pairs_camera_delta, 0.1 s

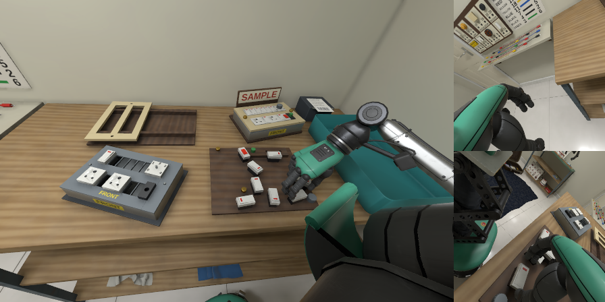R 194 102 461, -8 73 68, -93 19 -31, 52, tips 15 13 124, 24 80 125, 7 80 125, -10 40 66, -21 39 59. L -651 199 63, -8 72 69, 57 60 -56, 55, tips 15 -12 124, 24 -81 126, 6 -82 125, -10 -40 66, -21 -39 60. Base. Head -35 37. Camera 435, 8 -72 -68

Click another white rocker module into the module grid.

R: position x=-1 y=+10 z=+8 rotation rx=-0.1 ry=+0.4 rz=+0.4 grip=-1 thumb thumb_x=+0 thumb_y=+0 thumb_z=+0 index index_x=+0 index_y=+0 index_z=+0 middle middle_x=+0 middle_y=+0 middle_z=+0 ring ring_x=-1 ring_y=+0 ring_z=+0 little little_x=+0 little_y=+0 little_z=+0 | L: position x=+0 y=+0 z=+0 grip=+1 thumb thumb_x=+0 thumb_y=+1 thumb_z=+0 middle middle_x=+0 middle_y=-1 middle_z=+0 ring ring_x=+0 ring_y=+0 ring_z=+0 little little_x=+0 little_y=+0 little_z=+0 | base forward=+0 left=+0 turn_left=+0.0
